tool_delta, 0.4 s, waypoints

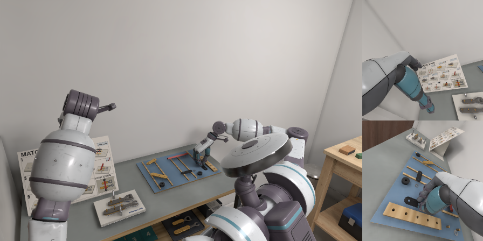R 155 854 1300, 1 100 1, -94 1 -33, 0, tips 21 45 153, 34 66 155, 9 66 154. L -367 435 792, -11 97 23, 71 24 -67, 119, tips 22 14 152, 30 -130 154, 6 -130 154. Base. Camera 884, 1 40 92, 100 -3 0

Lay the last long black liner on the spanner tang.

R499500493500500500501t501510498i499498499m500499499 L500500500499500499500 B499500500
